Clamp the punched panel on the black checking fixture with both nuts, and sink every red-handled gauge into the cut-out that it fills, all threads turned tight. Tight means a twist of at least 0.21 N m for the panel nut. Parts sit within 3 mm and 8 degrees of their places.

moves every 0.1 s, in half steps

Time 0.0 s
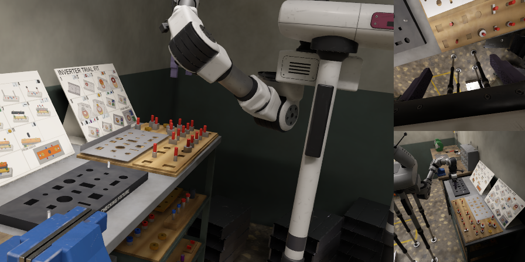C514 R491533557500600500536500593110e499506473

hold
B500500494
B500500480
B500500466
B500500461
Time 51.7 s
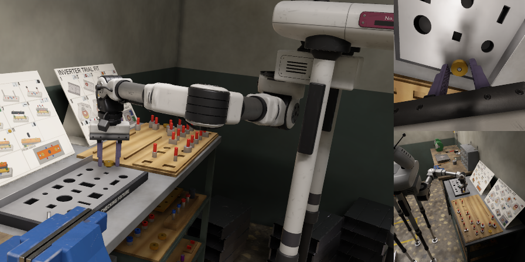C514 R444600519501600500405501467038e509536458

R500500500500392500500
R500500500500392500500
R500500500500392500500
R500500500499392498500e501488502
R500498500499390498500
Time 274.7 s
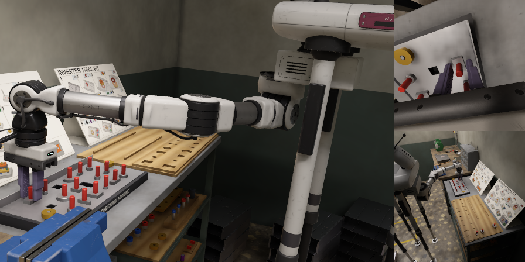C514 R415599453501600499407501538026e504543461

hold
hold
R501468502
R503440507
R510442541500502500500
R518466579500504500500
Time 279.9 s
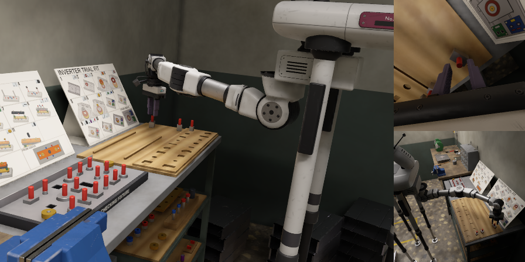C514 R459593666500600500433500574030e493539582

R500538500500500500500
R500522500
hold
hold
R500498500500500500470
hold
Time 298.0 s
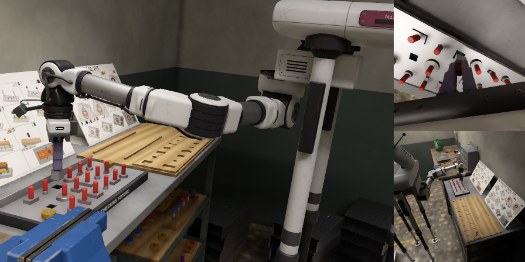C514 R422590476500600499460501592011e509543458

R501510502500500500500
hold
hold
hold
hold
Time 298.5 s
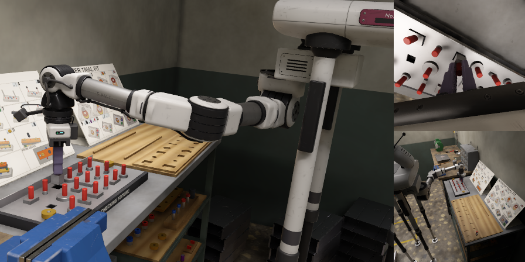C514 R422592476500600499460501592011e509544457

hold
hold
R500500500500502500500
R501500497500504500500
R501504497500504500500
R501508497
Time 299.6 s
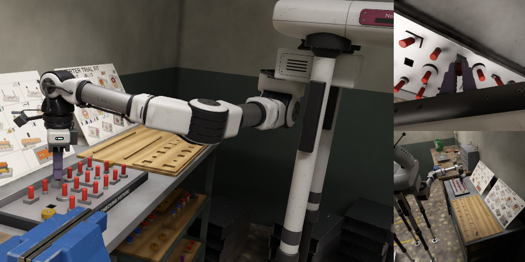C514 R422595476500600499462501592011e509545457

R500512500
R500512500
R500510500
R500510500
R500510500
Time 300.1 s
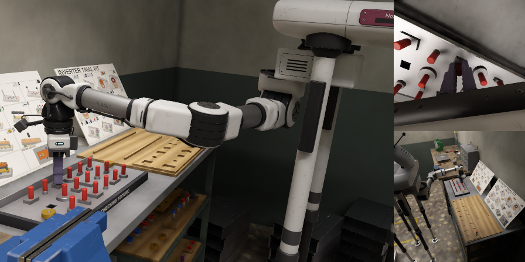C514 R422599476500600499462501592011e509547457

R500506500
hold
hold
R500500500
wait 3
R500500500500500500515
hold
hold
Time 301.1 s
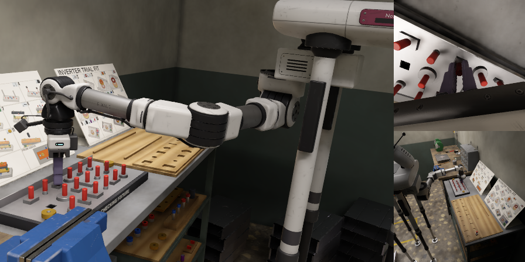C514 R422599476500600499462501592018e509547457

hold
hold
hold
R500470500
R503444507
R519446542500498500500
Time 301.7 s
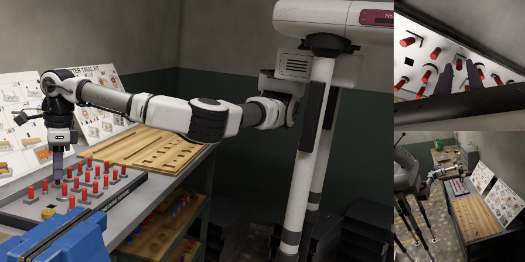C514 R422593476500600499462501592026e509544457

R538468580500496500500
R546486600500496500500
R549496603500494500504
R550502605501494497500
R549502608502494499500
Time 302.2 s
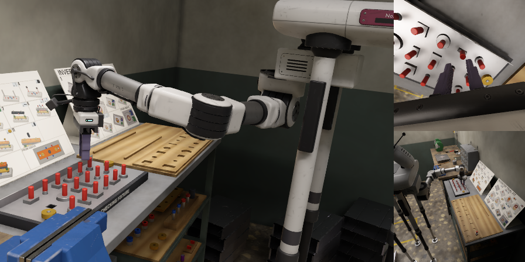C514 R433588501500600499458501591030e510542456

R549502608502494499500e484506513
R548500606502494499500e474510521
R548500606501494497500e471504524
R548500606502494499500e467500530
R550502605500494500500
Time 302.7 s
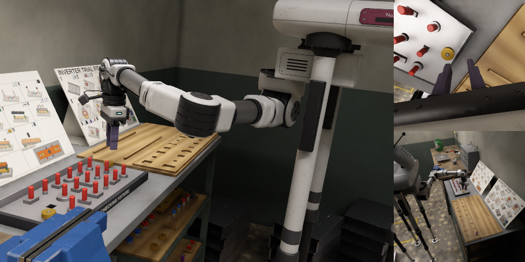C514 R444589526500600499453501588030e503543462

R550500605500496500500
R548500606502496499500
R547500604502494499500
R547500604502494499500
R550500605502494499500
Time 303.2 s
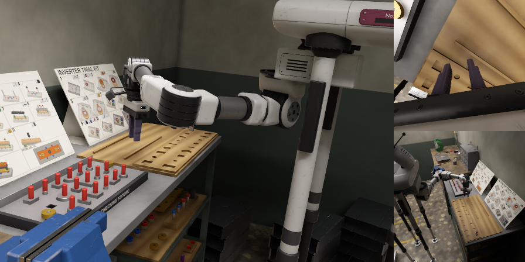C514 R458588557500600499448501586030e492541475

R550500605502494499500
R547500604500494500500
R547500604500494500500
R548500606e462498588
R548500606502496499500e467498595
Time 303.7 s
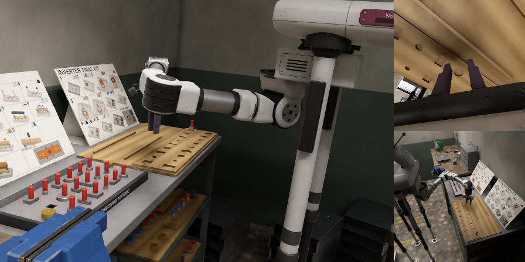C514 R471588585500600499444501583030e481539496

R547500604502494499500e472498597
R547500604502494499500
R549500603500494500500
R547500604500494500500
R548500606502494499500
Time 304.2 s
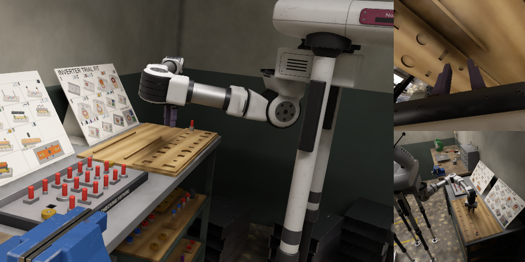C514 R483588613500600499439501579030e475537524

R548500606502494499500
R550500605503494501500
R549500603501494502500
R547500604500494500500
R547498604502496499500
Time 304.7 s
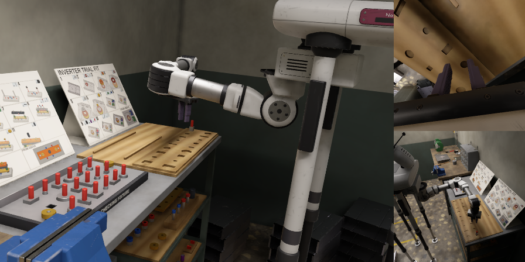C514 R496589641500600499435501576030e479535553

R545498598503496501500
R535500579503496501500
R525500557
R512500530500498500500
hold
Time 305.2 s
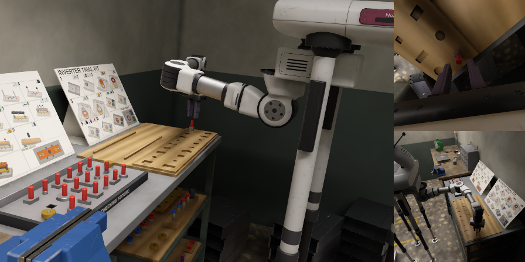C514 R504588659500600500433500574030e486535571

R500500500
hold
hold
R499522498502500499500
R499544496
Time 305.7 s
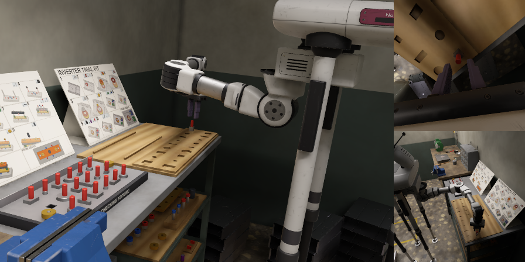C514 R504590659500600500433500574030e486536571

R499550498
R500538500
R500522500
hold
hold
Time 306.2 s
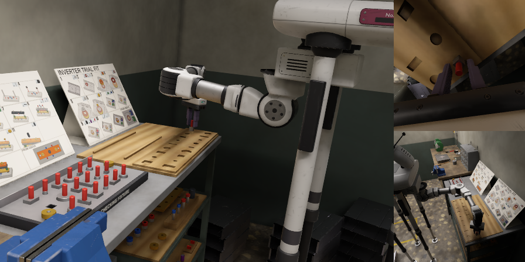C514 R504598659500600500433500574030e485540570

R500500500500500500470
hold
hold
hold
hold
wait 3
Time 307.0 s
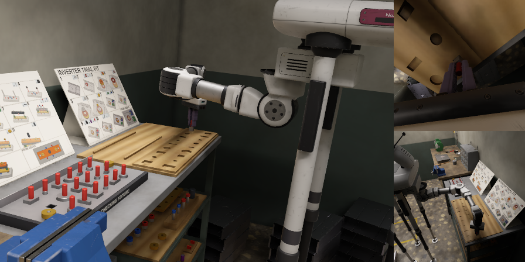C514 R504598659500600500433500574011e485540570

R500468500
R499436496
R492420475
R482428449e483472453
R469454422
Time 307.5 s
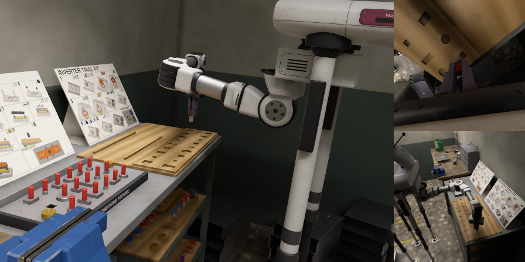C514 R502584654500600501433499574011e484533565

R462482403
R460496393
R461502391
R459502391
R458502394
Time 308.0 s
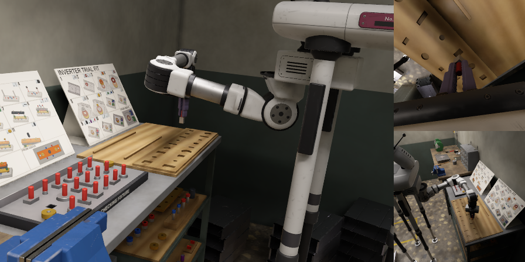C514 R492582627500600501433499574011e477533538

R460502393
R459502391498502501500
R459500391
R460500393
R460500393
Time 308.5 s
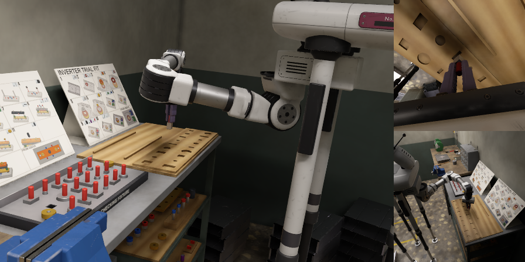C514 R482582598500600501433499574011e478534508

R460500393
R460500393e534520401
R460500393
R457500392e549496407
R458500394e558472413
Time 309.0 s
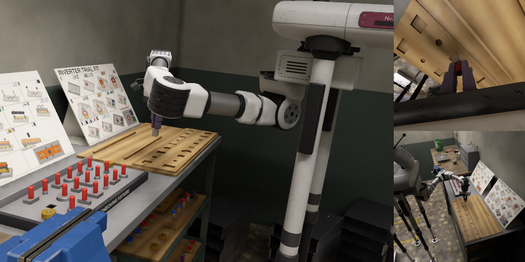C514 R471582569500600501433500575011e488537482

R460500393498500501500
R460500393
R458500394
R460500393
R460498393
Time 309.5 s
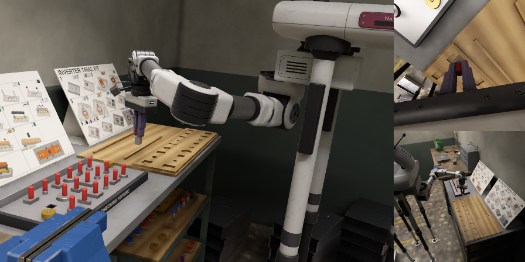C514 R461582541500600500433500575011e504537463

R460498393
R460500393e554478462
R460500393e551472467
R458498394498500501500
R458500394
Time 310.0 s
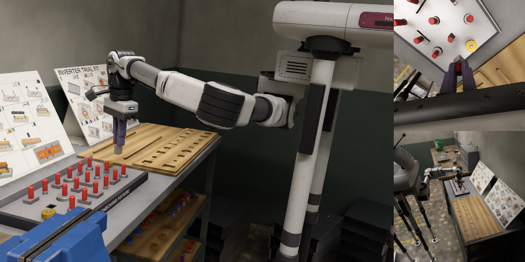C514 R451582512500600500433500575011e517535453

R459502391
R460500393
R460498393498502501500
R458498394
R458500394
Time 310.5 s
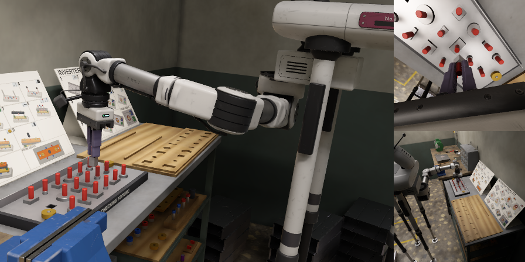C514 R440582484501600500434501575011e522536449

R460500393
R460500393
R459502396
R459514402
R464530415
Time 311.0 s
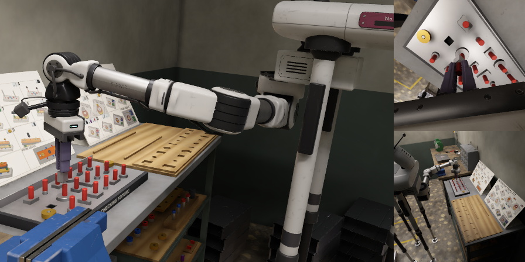C514 R430583456501600500434501575011e519537451

R478544451
R492546484
R498530501
hold
hold
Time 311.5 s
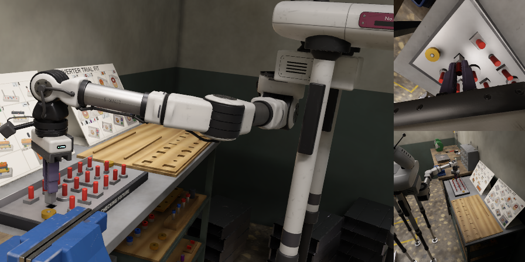C514 R428592449501600499434501575011e517541452

R501500502
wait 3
R500502500
R502504499499498498500
R502506499
R501508502
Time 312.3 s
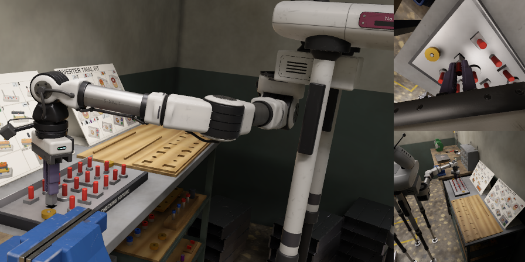C514 R428593449501600499434502575011e517541452

R501512502
R500512500
R500512500
R500510500
R500510500
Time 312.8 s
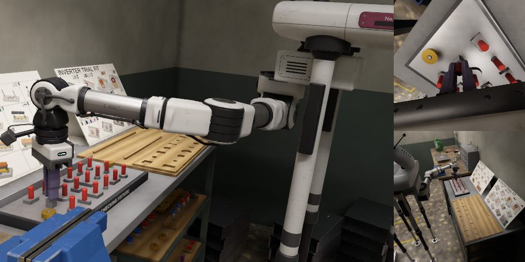C514 R428596449501600499434502575011e517543452

R500510500
R500512500
R500512500
R500512500
hold
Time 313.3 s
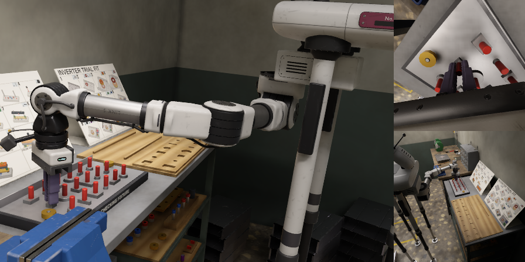C514 R428599449501600499434502575011e517544451

hold
R500500500
hold
hold
hold
R500500500500500500515
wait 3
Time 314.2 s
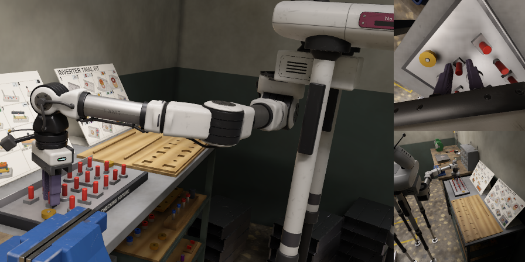C514 R428599449501600499434502575026e517544451

hold
hold
R500476500
R503450501
R505424507
R508412516
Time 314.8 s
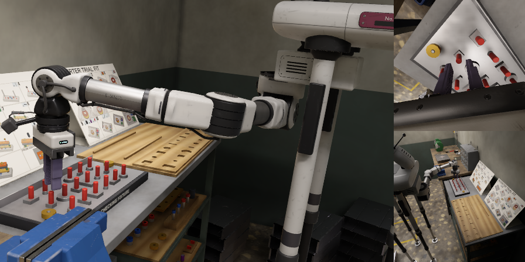C514 R429587450501600499433502575026e517540452

R518414536
R528426555500500500540
R535438568500500500540
R538444573500500500540e525452497
R541448576500500500540e525448499
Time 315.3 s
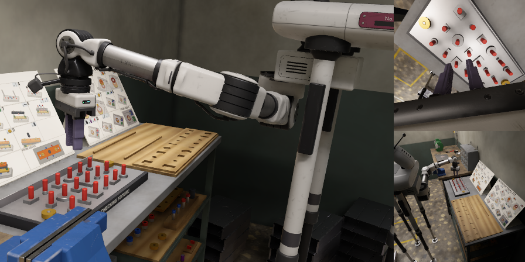C514 R436569466500600498434502575028e522529451

R542450578502500499540e522452502
R539452577502500499540e514466503
R537454571501500497540
R529462557501500497540
R520474539502500499540
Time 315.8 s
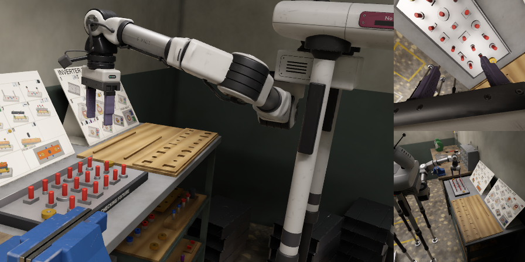C514 R445557484501600499434502575084e526519452

R510488520502500499533
hold
R500500500
R500500500
hold
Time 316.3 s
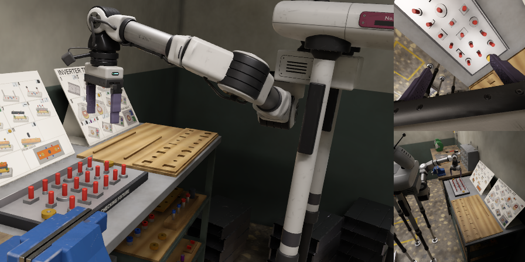C514 R446556485501600499434501575110e526518452

hold
hold
hold
hold
hold
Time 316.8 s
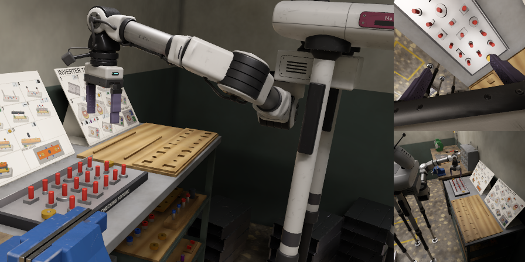C514 R446556485501600499434501575110e526518452

done
